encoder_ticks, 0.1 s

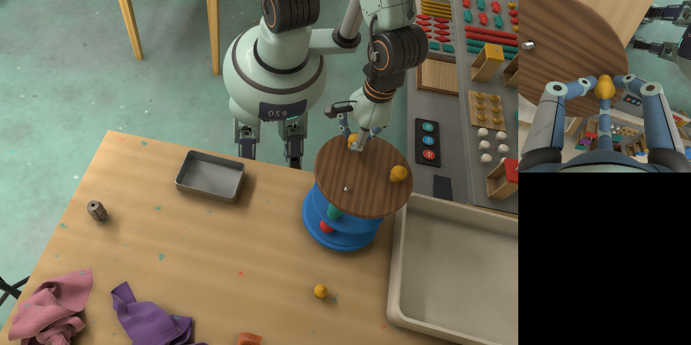R joints -15 2 121 -2 51 -141, 352 96 281, 0 0 -100, -92 38 0, 27, tips 0 -22 146, 19 11 146, -18 11 146. Torso joints 291. Base. Camera 828 -226 962, -51 12 -85, 13 99 6
1872,2070,3421,2021,2625,448,27,0,-22,146,19,11,146,-18,11,146,291,0,0,2048

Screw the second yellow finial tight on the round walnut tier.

1872,2070,3420,2020,2627,771,13,0,-13,143,10,5,142,-10,6,142,291,0,0,2048
